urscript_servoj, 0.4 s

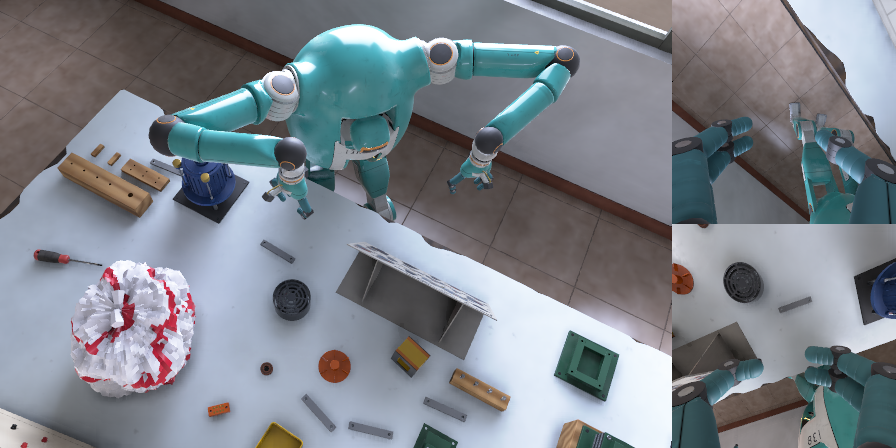R joints 94 93 -56 131 -65 97 39, 321 -273 312, -1 0 -100, -91 -41 1, 40, tips 0 -29 129, 12 28 131, -12 28 130. L joints 86 89 -79 138 -91 74 -21, 321 264 152, 1 -1 -100, 0 -100 1, 67, tips 0 43 142, 12 -41 143, -12 -41 143. Torso joints 469. Base. Camera 993 -419 1529, -43 17 -89, 30 95 4
servoj([1.6350, 1.6236, -0.9703, 2.2808, -1.1282, 1.6900, 0.6820]) # right
rq_move(175) # right
set_thumb([0.000, -0.029, 0.129]) # right
set_index([0.012, 0.028, 0.131]) # right
set_middle([-0.012, 0.028, 0.130]) # right
servoj([1.4950, 1.5539, -1.3861, 2.4056, -1.5808, 1.2947, -0.3752]) # left
rq_move(119) # left
set_thumb([0.000, 0.043, 0.142]) # left
set_index([0.012, -0.041, 0.143]) # left
set_middle([-0.012, -0.041, 0.143]) # left
set_torso([0.469])
set_base([0.000, 0.000, 0.0000])

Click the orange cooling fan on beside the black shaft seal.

servoj([1.6325, 1.6378, -0.9675, 2.2893, -1.1243, 1.6849, 0.6768]) # right
set_thumb([0.000, -0.029, 0.130]) # right
set_index([0.012, 0.028, 0.130]) # right
set_middle([-0.012, 0.028, 0.131]) # right
servoj([1.4979, 1.5526, -1.3847, 2.4146, -1.5816, 1.2982, -0.3641]) # left
rq_move(120) # left
set_base([0.075, 0.040, 0.0990])
